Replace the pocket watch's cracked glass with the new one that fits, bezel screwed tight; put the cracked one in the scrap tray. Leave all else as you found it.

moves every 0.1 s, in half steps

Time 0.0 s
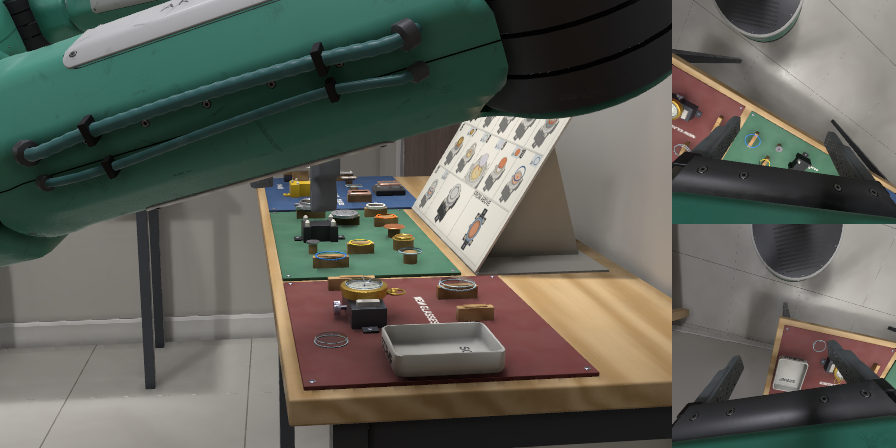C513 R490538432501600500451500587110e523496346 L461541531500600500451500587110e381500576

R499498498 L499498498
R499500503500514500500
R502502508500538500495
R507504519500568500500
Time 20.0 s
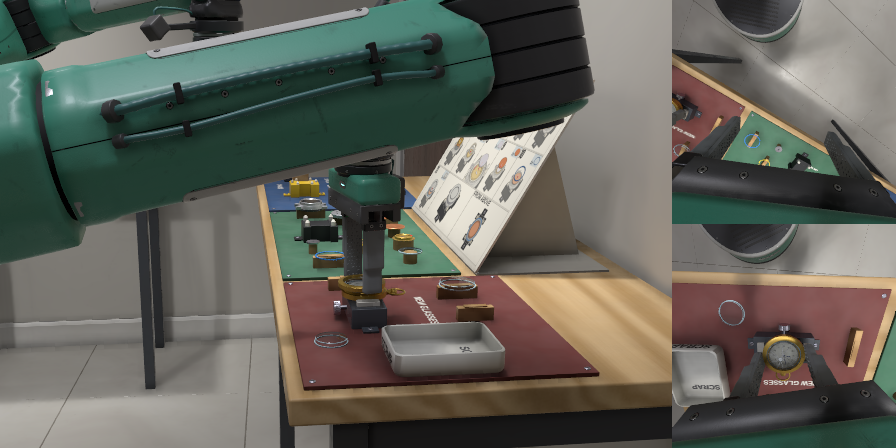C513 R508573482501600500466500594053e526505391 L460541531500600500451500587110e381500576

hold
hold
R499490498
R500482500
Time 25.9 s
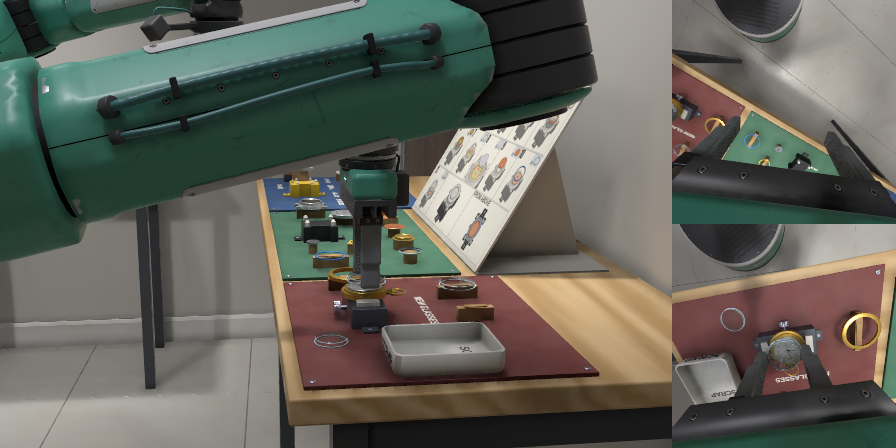C513 R509571480501600500487501599045e526504390 L461541531500600500451500587110e381500576

R532486442
R543492422e509496421
R549496408e507500408
R549498408e504504405
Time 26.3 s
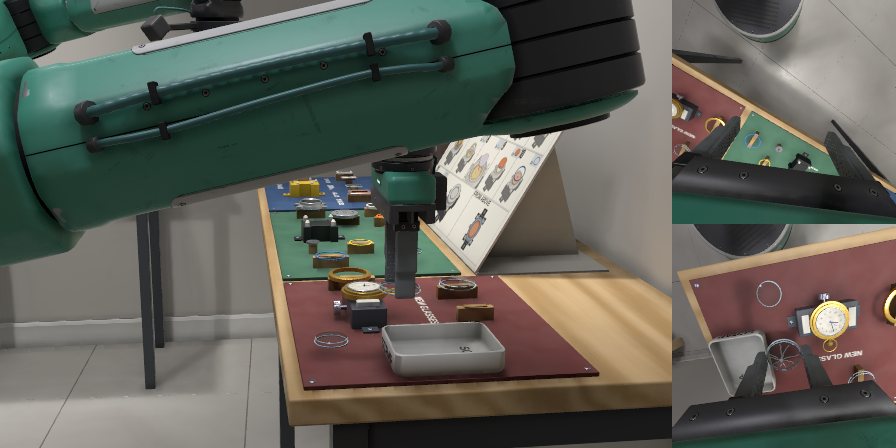C513 R519570464501600500487500599045e528503374 L461541531500600500451500587110e381500576

R547504413
R543508422
R529516444
R515518471500500500500
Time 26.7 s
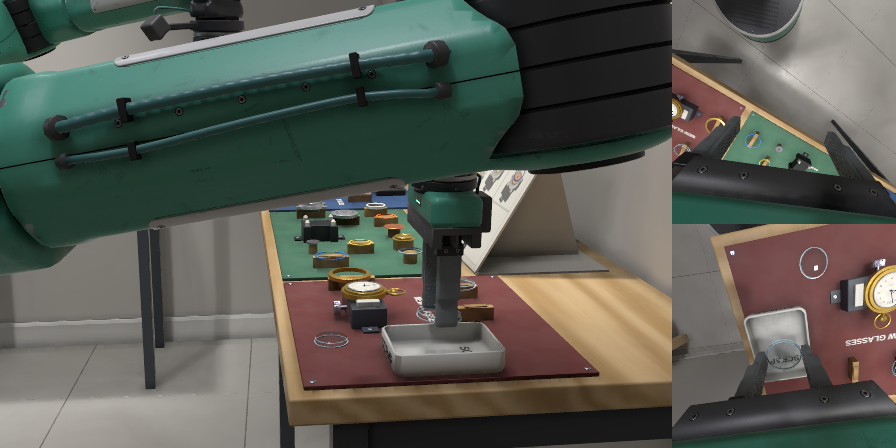C513 R526573450501600500487500599045e528505358 L461541530500600500451500587110e381500576

R506512488
hold
R497500499
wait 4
R498498501
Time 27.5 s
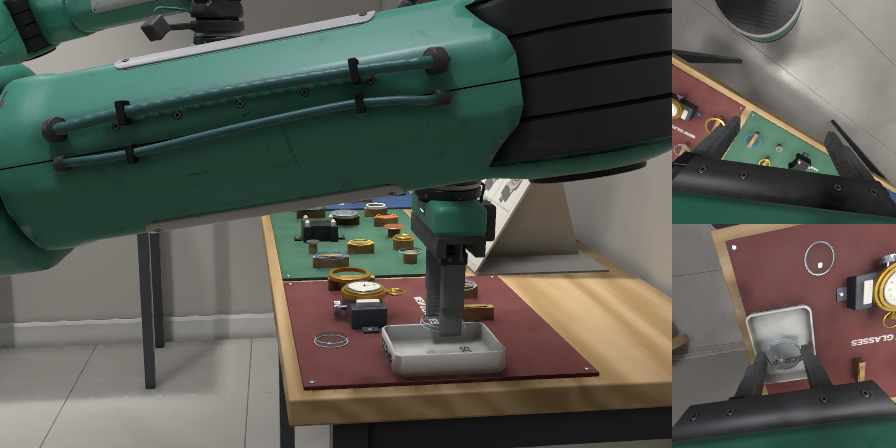C513 R527574449501600500487500599045e528506356 L461541531500600500451500587110e381500576

hold
hold
hold
R499514498
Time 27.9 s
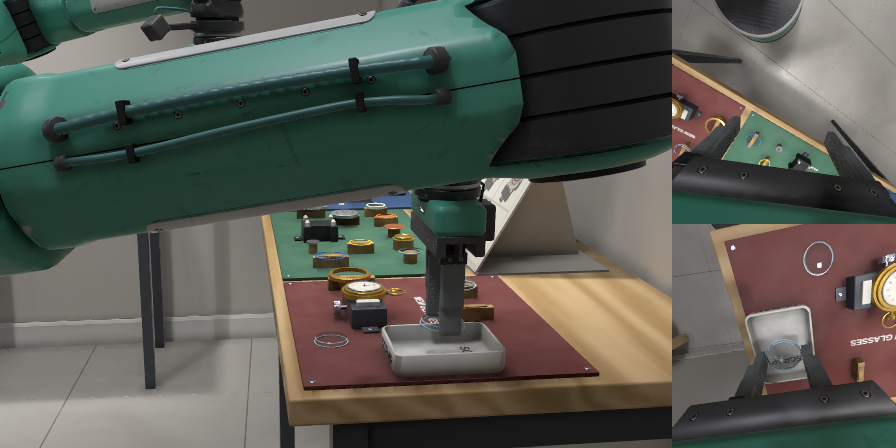C513 R527574449501600500487500599045e528506357 L461541531500600500451500587110e381500576

R499528498
R499532498
R499526498
R497520499
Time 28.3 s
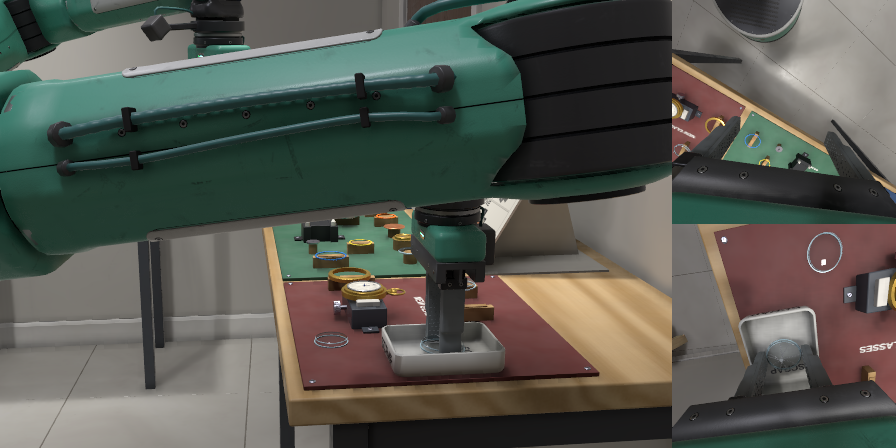C513 R527581449501600500487500599045e528509357 L461541531500600500451500587110e381500576

R497514499
hold
hold
hold
R499498498500500500505
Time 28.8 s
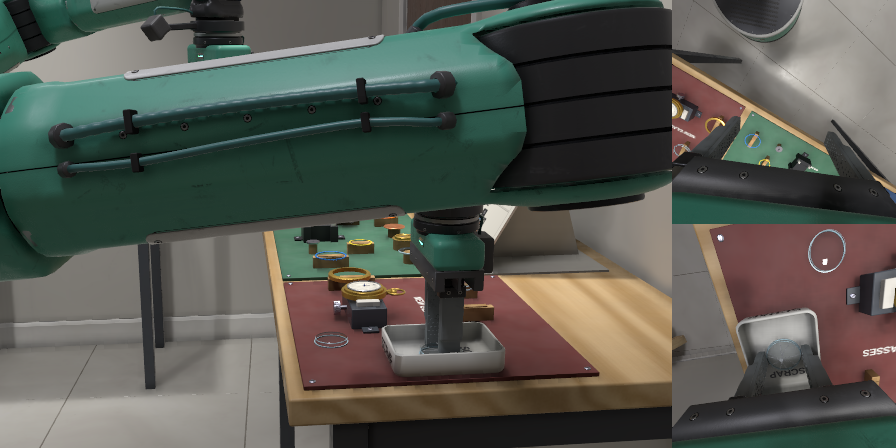C513 R527582449501600500487500599045e528510357 L461541531500600500451500587110e381500576

hold
hold
hold
R499494498
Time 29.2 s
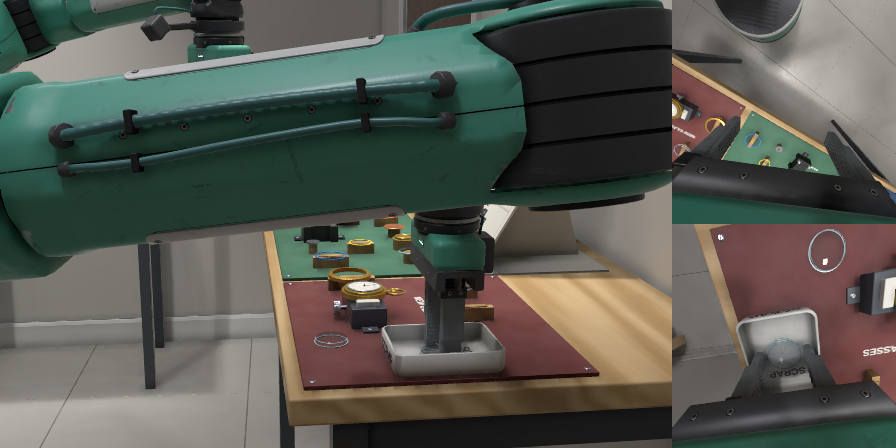C513 R527582449501600500487500599050e528510357 L461541531500600500451500587110e381500576

R497486499
R499472503e498484505
R500456504e496474506
R504450527500500500503
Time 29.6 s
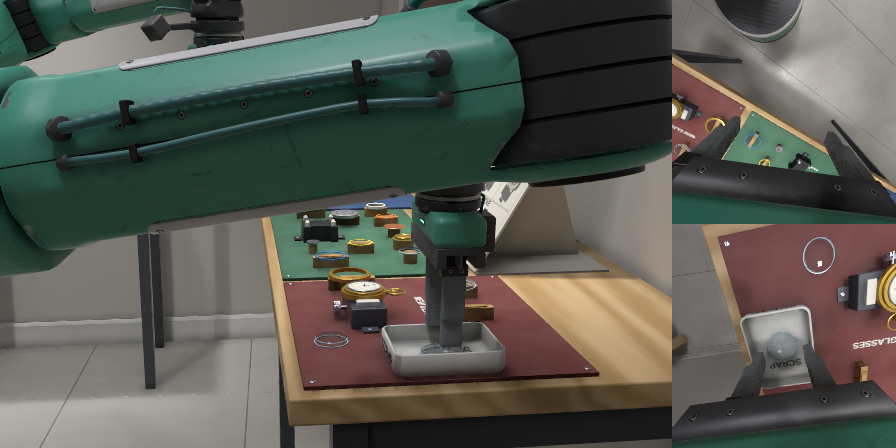C513 R527577450501600500487500599050e528507358 L461541531500600500451500587110e381500576

R512458563
R520472593500500500504
R522488607
R524496610501500497504
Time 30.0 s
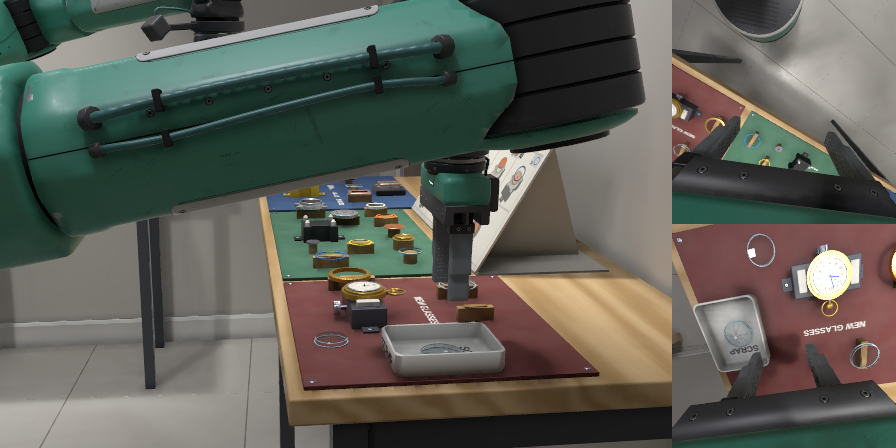C513 R531571470500600499487501599061e528505374 L461541531500600500451500587110e381500576

R524498610501500497500
R523498609502500499503
R521498605e476512613
R519498586e474508594
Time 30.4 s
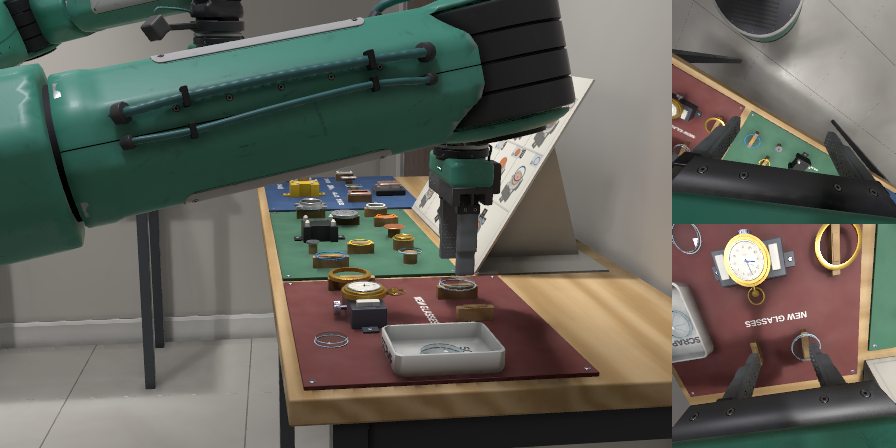C513 R536571493500600499487500599064e525507398 L461541531500600500451500587110e381500576

R513498560501500497500
R508498531
R505498511
hold
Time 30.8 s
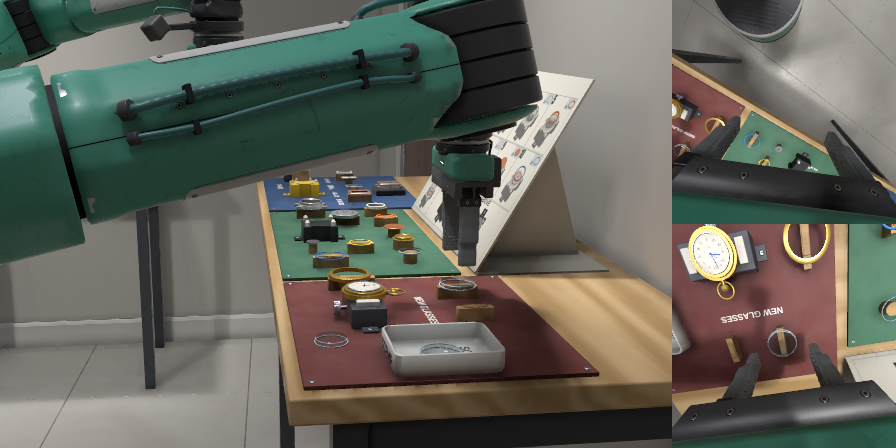C513 R538571499501600499487501599064e522508407 L461541531500600500451500587110e381500576

hold
hold
hold
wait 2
R500496496
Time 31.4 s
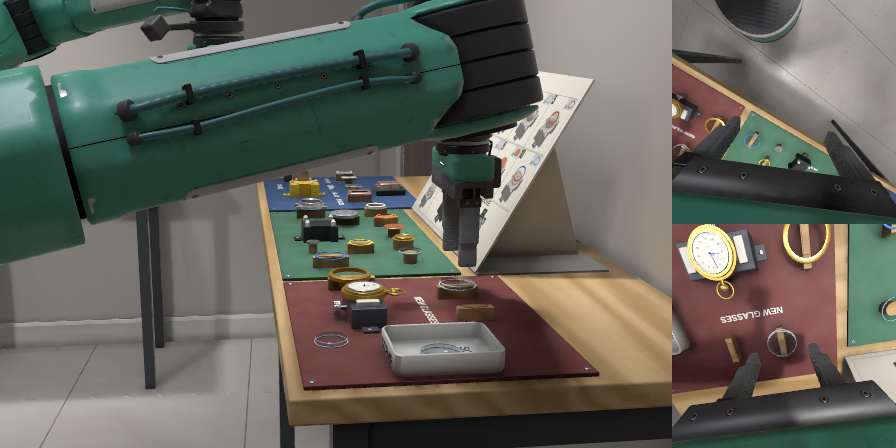C513 R538571499501600500487500599064e522508407 L461541531500600500451500587110e381500576

hold
R498498496
hold
R498502496500500500497
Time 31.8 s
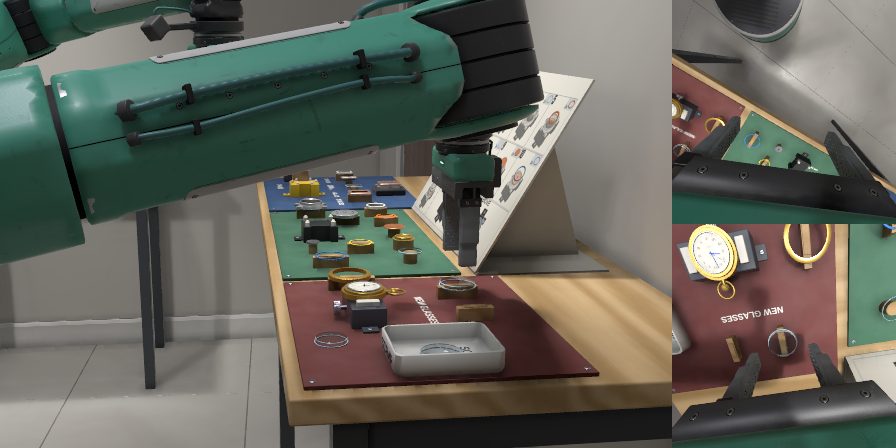C513 R538571499501600500487500599062e522508407 L461541531500600500451500587110e381500576

R497514495
R497526495500500500497
R499532494
R500530496500500500497
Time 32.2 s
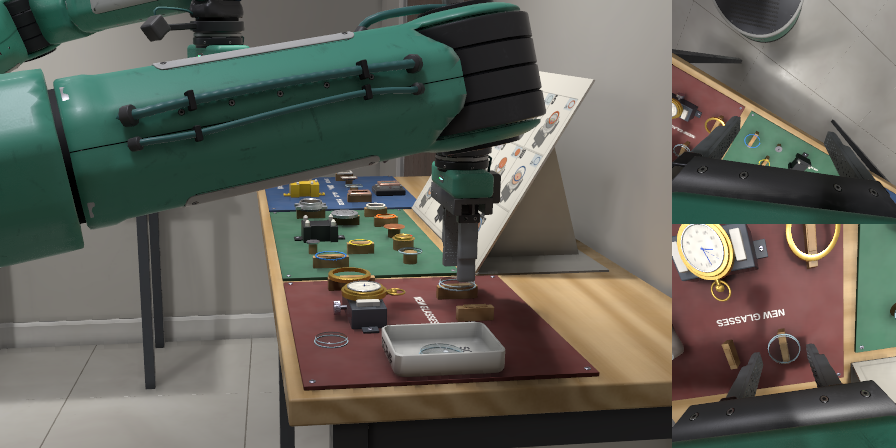C513 R538576499501600499487501599055e523510407 L461541531500600500451500587110e381500576

R498522496
R498514496
R498506496
hold
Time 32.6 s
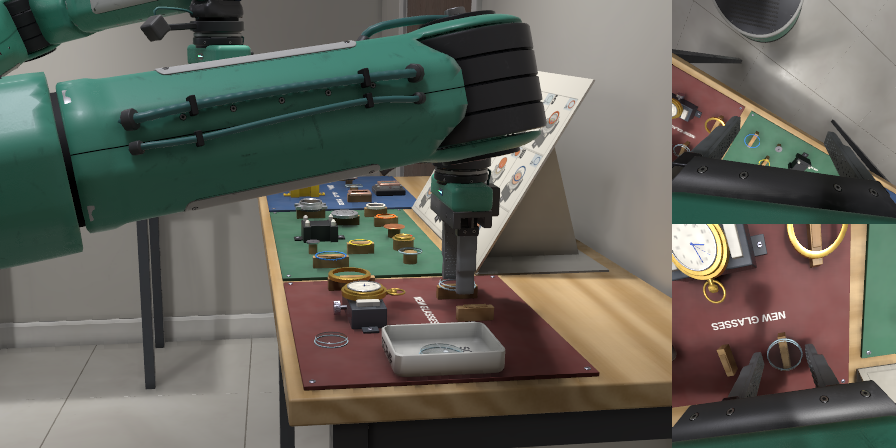C513 R538579499501600499487501599055e523512407 L461541531500600500451500587110e381500576

hold
R499498498502500499497
hold
R499496498500500500497
hold
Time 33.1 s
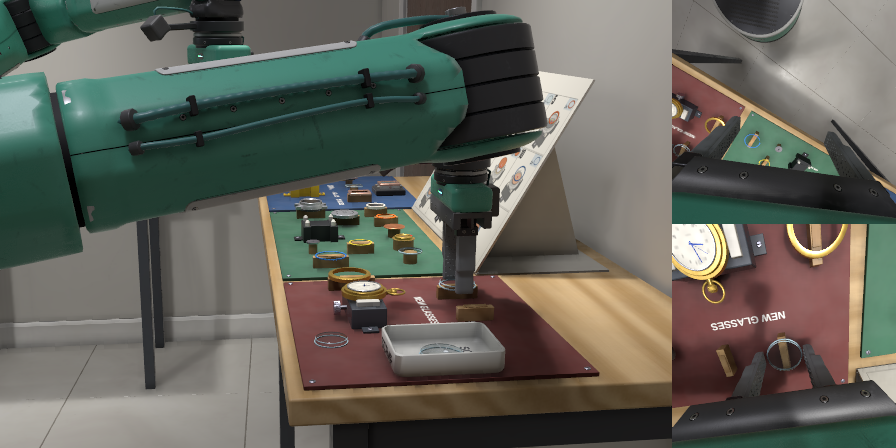C513 R538579499501600500487500599049e523512407 L461541531500600500451500587110e381500576

R499498498500500500497
hold
R500498496500500500497
hold
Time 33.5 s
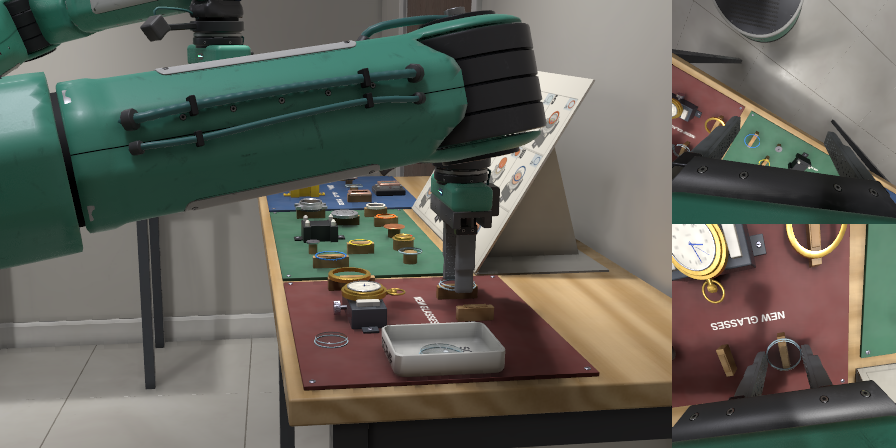C513 R538579499501600499487501599045e523512407 L461541531500600500451500587110e381500576

hold
R499490498
R499480498
R498466496
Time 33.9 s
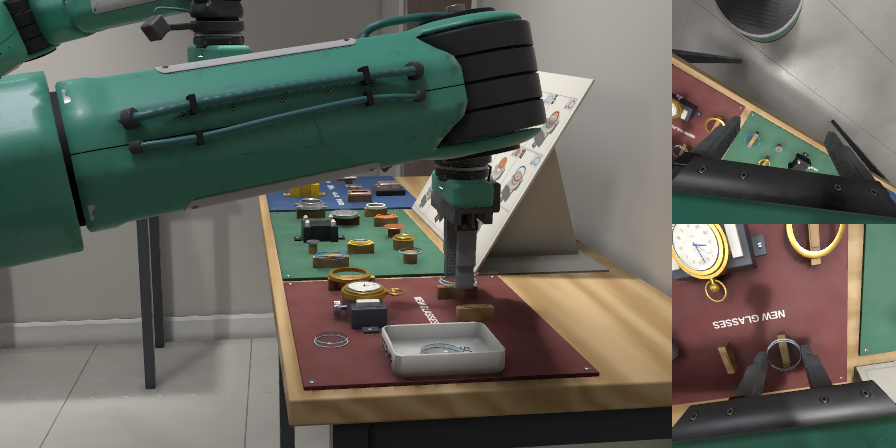C513 R538577499501600499487501599045e523511407 L461541531500600500451500587110e381500576

R498458496
R498456496
R499462498
R499478498
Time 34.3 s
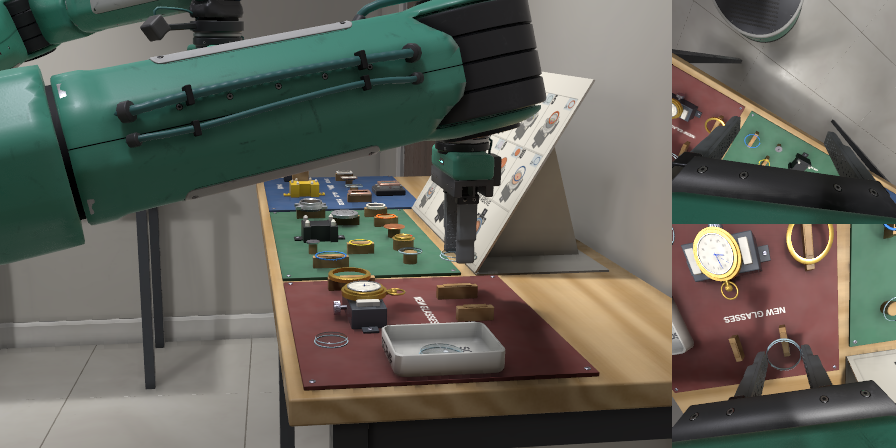C513 R538569499501600499487501599045e522507406 L461541531500600500451500587110e381500576

hold
hold
hold
hold
R483498488
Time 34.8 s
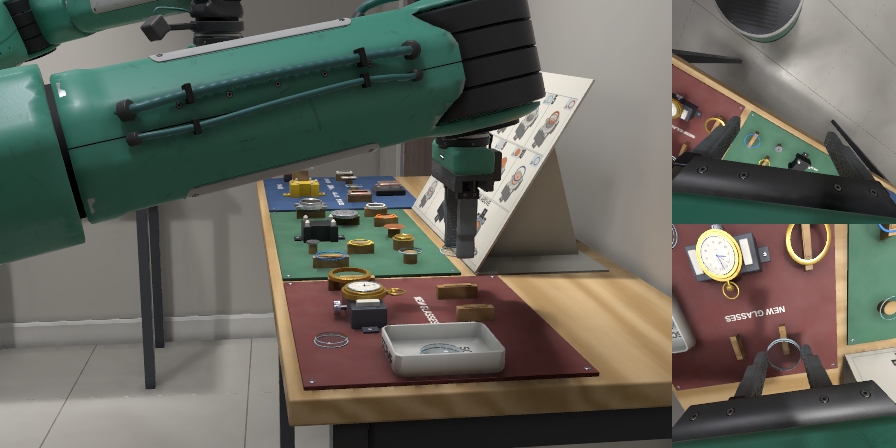C513 R537569499501600499487501599045e522507406 L461541531500600500451500587110e381500576

R465498477
R440498462
R421498451e512484455
R409498444e511482453
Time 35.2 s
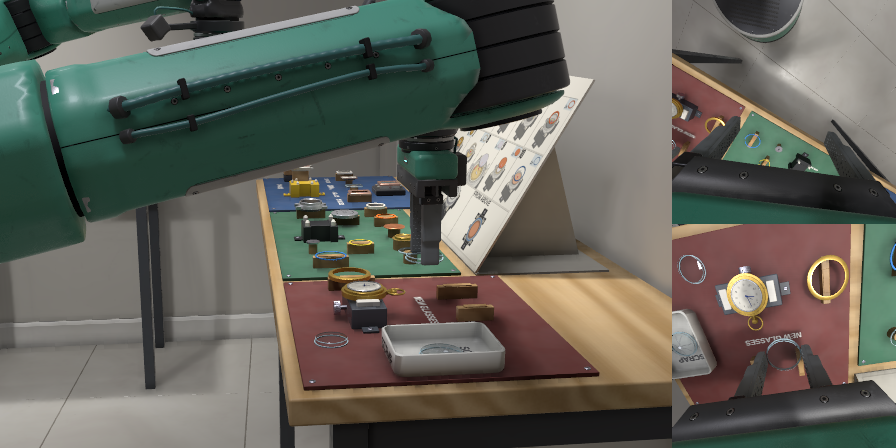C513 R524569491502600500487500599045e524505399 L461541531500600500451500587110e381500576

R409500444e509488458
R422504453e506494471
R443508463499500503500e504498480
R465512477
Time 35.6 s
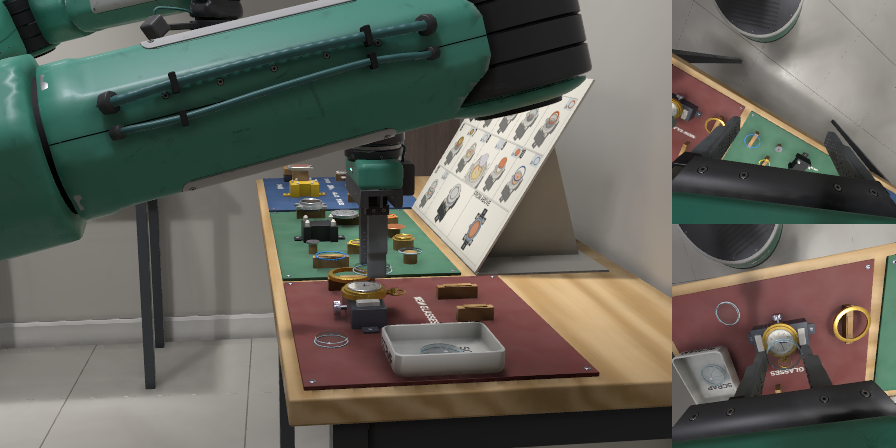C513 R510570482501600500487500599045e526502391 L461541531500600500451500587110e381500576

R481516487
R493516495
R496514497
R499510498
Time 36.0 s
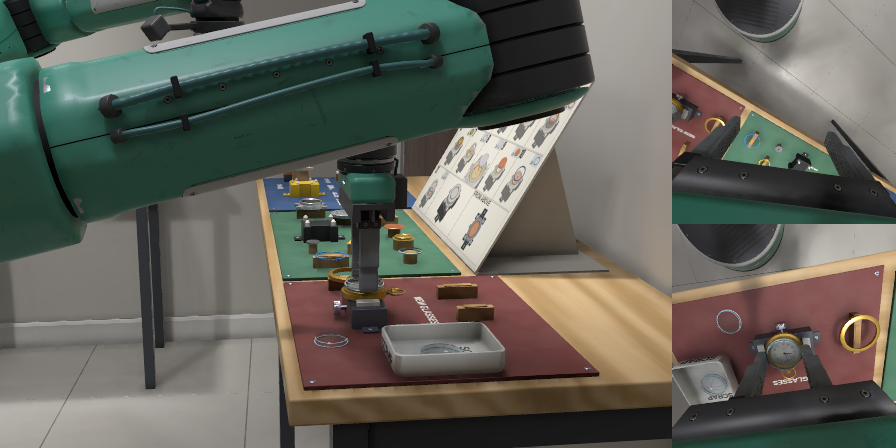C513 R508573482501600500487500599045e526504391 L461541531500600500451500587110e381500576

R499508498
hold
hold
hold
R498500496500500500509
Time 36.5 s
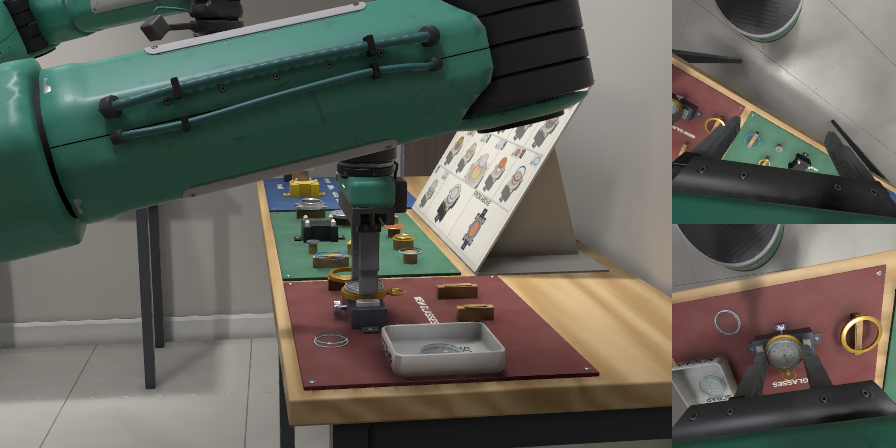C513 R508574482501600500487500599045e526504391 L461541531500600500451500587110e381500576

hold
hold
hold
R499494498
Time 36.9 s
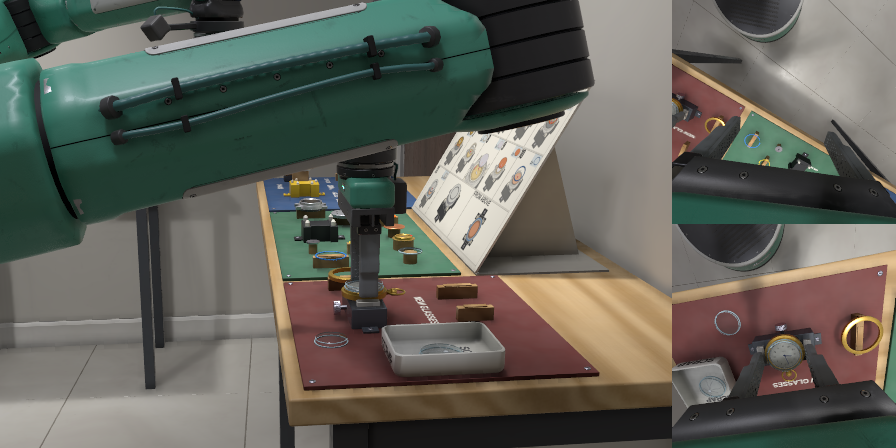C513 R508574482501600500487500599054e526504391 L461541531500600500451500587110e381500576

R499486498
R498480505500500500506
R498478519
R494482543500500500508
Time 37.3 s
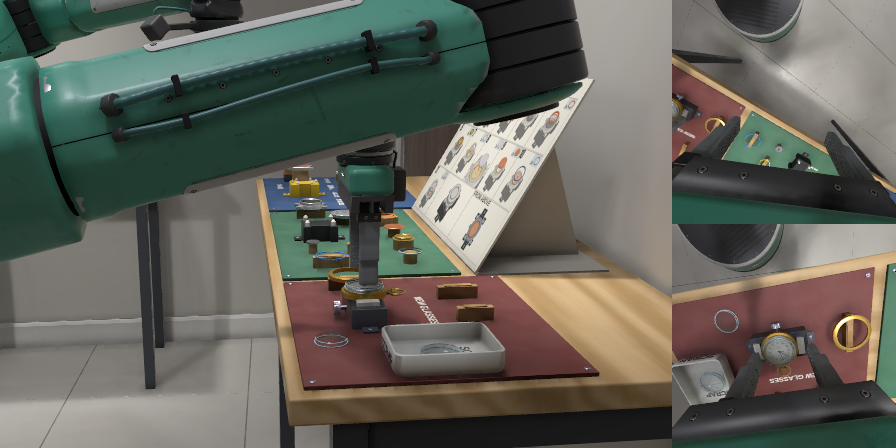C513 R508571485501600499487501599068e525503393 L461541531500600500451500587110e381500576

R492488571
R488494586
R487496588502500499500
R491498573e470502572
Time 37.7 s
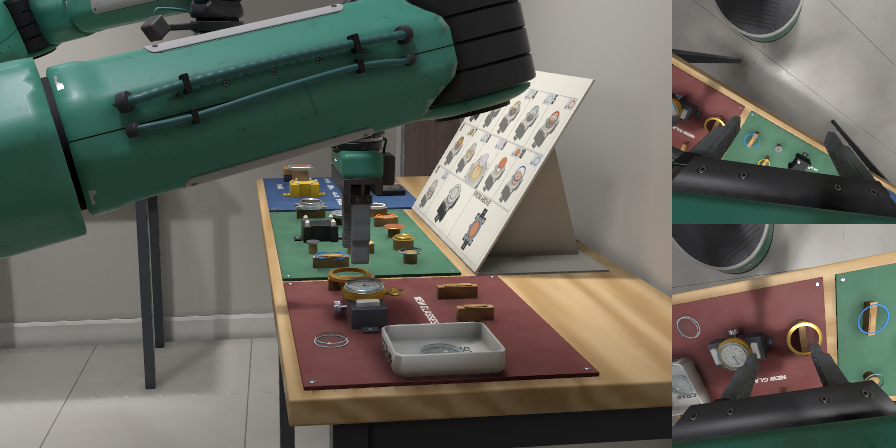C513 R506570503500600499487501599068e521504409 L461541531500600500451500587110e381500576

R493498550e478504551
R497498526502500499503e487504528
R497498508e495508513
Re498504505
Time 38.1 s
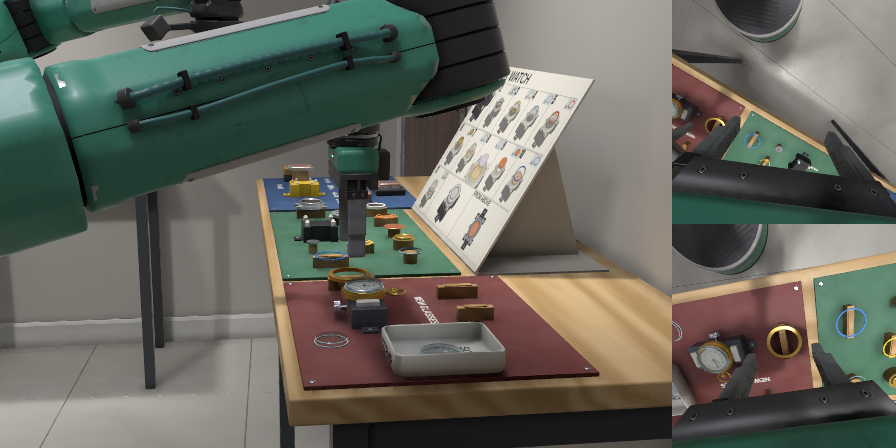C513 R505570508500600500487500599071e517504416 L461541531500600500451500587110e381500576

hold
hold
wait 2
R498514496500500500496
R496530497
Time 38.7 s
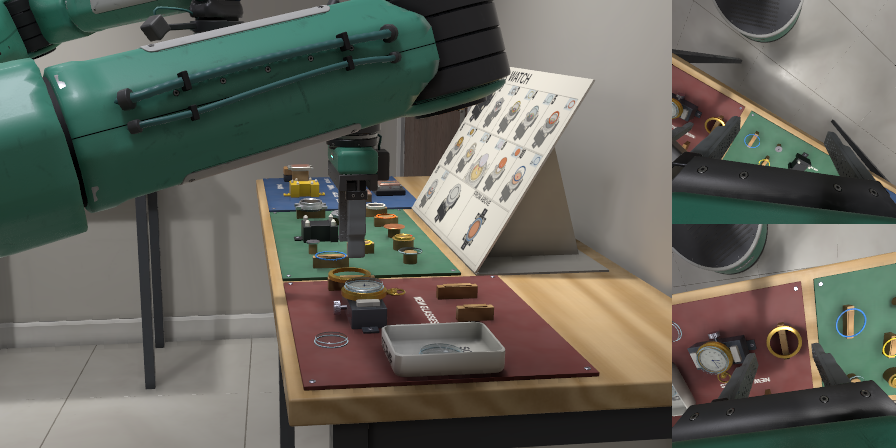C513 R505571508500600500487500599071e517505416 L461541531500600500451500587110e381500576

R495536498500500500494
R497530499500500500496
R499522498
R498516496
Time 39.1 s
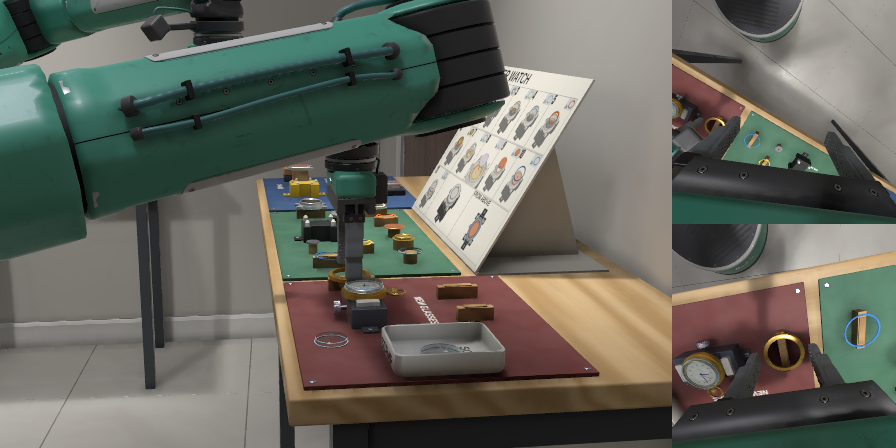C513 R504578508500600500487501599063e518508417 L461541531500600500451500587110e381500576

hold
hold
hold
R501498497502500499494
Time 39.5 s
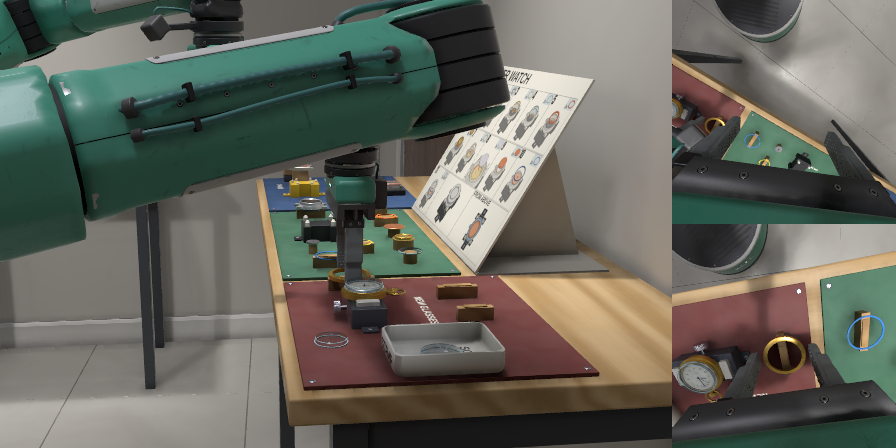C513 R504579508500600500487500599063e518509416 L461541531500600500451500587110e381500576

hold
hold
R499498498500500500494
hold
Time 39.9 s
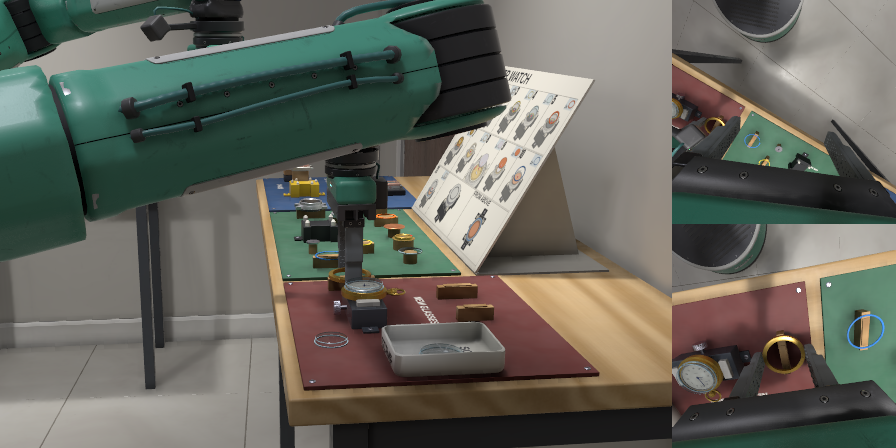C513 R505579508501600500487500599053e518509416 L461541531500600500451500587110e381500576

R499498498500500500494
R498498496
hold
R498494496
R499486498
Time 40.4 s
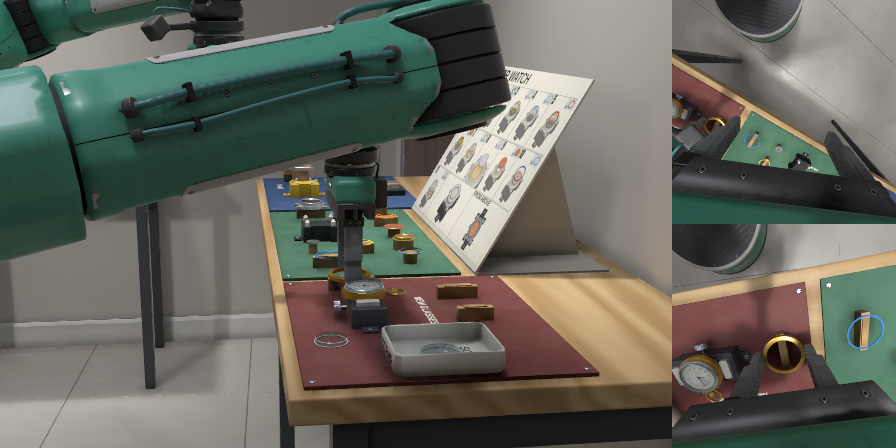C513 R504578508501600500487500599053e518509416 L461541531500600500451500587110e381500576

R499472498
R499460498
R498456496
R498460496
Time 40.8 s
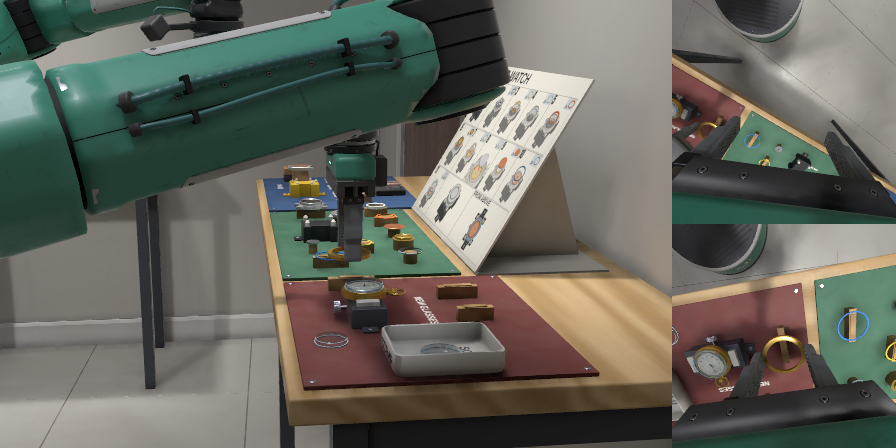C513 R504571508500600500487500599053e518505416 L461541531500600500451500587110e381500576

R499470498
R499484498
hold
hold
